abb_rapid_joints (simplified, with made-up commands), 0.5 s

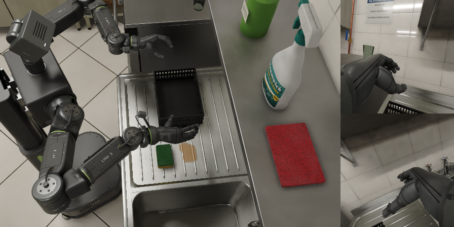R joints 64 126 -59 138 31 -30 146, 419 -440 291, 85 36 -39, 46 -86 21, 81, tips 13 -10 103, 18 89 104, 3 90 105, -11 90 102, -24 88 86. L joints 94 20 -86 116 10 -68 135, 528 -127 283, 47 -77 -43, -84 -24 -49, 41, tips 13 -14 104, 18 -67 105, 3 -67 106, -10 -68 102, -23 -70 91. Torso joints 698. Camera 70 -890 1348, 27 41 -87, 86 -51 2
T_ROB_R: MoveAbsJ [64.3,126.0,-59.0,138.2,30.6,-29.7,146.1], v10, fine, tool0;
T_ROB_R: g_MoveTo 80.6;
T_ROB_R: Set_thumb [12.5,-10.4,103.3];
T_ROB_R: Set_index [17.7,89.0,104.3];
T_ROB_R: Set_middle [3.3,89.6,105.3];
T_ROB_R: Set_ring [-10.5,89.9,102.2];
T_ROB_R: Set_little [-23.6,87.9,85.7];
T_ROB_L: MoveAbsJ [94.2,19.5,-86.5,115.5,9.9,-68.5,135.3], v10, fine, tool0;
T_ROB_L: g_MoveTo 40.6;
T_ROB_L: Set_thumb [12.7,-14.0,104.3];
T_ROB_L: Set_index [17.6,-67.0,105.4];
T_ROB_L: Set_middle [3.4,-67.4,105.5];
T_ROB_L: Set_ring [-10.4,-68.0,102.2];
T_ROB_L: Set_little [-23.0,-70.1,91.5];
Set_torso [698.1];

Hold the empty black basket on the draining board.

T_ROB_R: MoveAbsJ [76.6,128.9,-92.8,134.2,11.8,-2.3,134.9], v300, fine, tool0;
T_ROB_L: MoveAbsJ [92.2,13.4,-99.8,118.9,1.4,-69.9,126.2], v300, fine, tool0;
T_ROB_L: g_MoveTo 43.6;
T_ROB_L: Set_thumb [12.3,-11.0,104.0];
T_ROB_L: Set_index [17.6,-67.2,105.6];
T_ROB_L: Set_middle [3.4,-67.7,104.8];
T_ROB_L: Set_ring [-10.5,-67.8,102.2];
T_ROB_L: Set_little [-23.4,-70.2,91.3];
Set_torso [696.8];
